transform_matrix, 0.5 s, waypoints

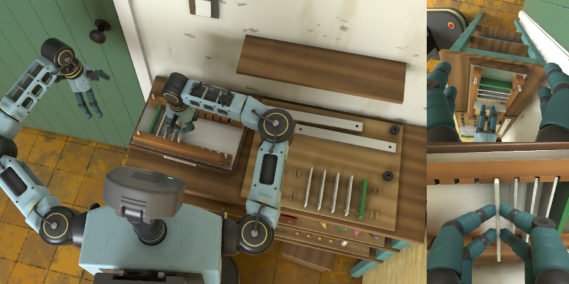R 470 -14 91, 1 0 -100, 26 97 0, 0, tips 19 -8 130, 19 8 131, -19 8 131, -19 -8 131. L 512 246 185, -1 -24 -97, 100 -1 0, 112, tips 19 66 131, 19 -66 131, -19 -66 131, -19 66 131. Base. Camera -209 -183 1409, 43 5 -90, 5 -100 -3
right matrix: -0.966 0.257 0.007 0.470 0.257 0.966 -0.003 -0.014 -0.008 -0.001 -1.000 0.091; gripper: 0.000; thumb: 0.019 -0.008 0.130; index: 0.019 0.008 0.131; middle: -0.019 0.008 0.131; ring: -0.019 -0.008 0.131
left matrix: 0.013 1.000 -0.006 0.512 0.970 -0.014 -0.242 0.246 -0.242 -0.003 -0.970 0.185; gripper: 0.112; thumb: 0.019 0.066 0.131; index: 0.019 -0.066 0.131; middle: -0.019 -0.066 0.131; ring: -0.019 0.066 0.131
base: 0.000 0.000 0.000

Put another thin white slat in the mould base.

right matrix: -0.967 0.256 0.006 0.471 0.256 0.967 -0.003 -0.014 -0.006 -0.002 -1.000 0.078; thumb: 0.019 -0.001 0.128; index: 0.019 -0.004 0.125; middle: -0.019 -0.004 0.125; ring: -0.019 0.005 0.125
left matrix: 0.013 1.000 -0.006 0.512 0.971 -0.014 -0.240 0.247 -0.240 -0.003 -0.971 0.185
